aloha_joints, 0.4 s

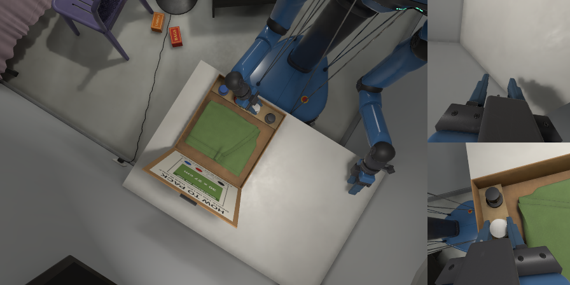R joints 6 -4 111 39 -105 -81, 414 -115 76, 4 60 -80, 100 -7 0, 35. L joints 22 1 125 3 -87 -95, 513 380 183, 60 19 -78, -75 -22 -63, 44. Torso joints 676. Base. Camera 704 -166 1445, -4 -2 -100, -51 86 0
[0.389, 0.023, 2.182, 0.054, -1.525, -1.657, 0.46, 0.104, -0.068, 1.939, 0.674, -1.831, -1.414, 0.37, 0.676, 0.000, 0.000, 0.000]

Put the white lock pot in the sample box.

[0.389, 0.023, 2.182, 0.054, -1.525, -1.657, 0.46, 0.102, -0.073, 1.925, 0.671, -1.815, -1.423, 0.34, 0.676, 0.000, 0.000, 0.000]
